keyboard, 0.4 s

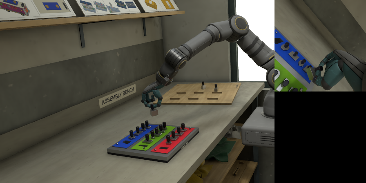R 24 330 1207, -2 100 1, -86 -2 52, 3, tips 14 27 90, 15 48 91, 6 37 53. Base. Camera 433, -2 21 98, 99 10 0

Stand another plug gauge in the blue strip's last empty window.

> a72 f1 s82 q18 x3
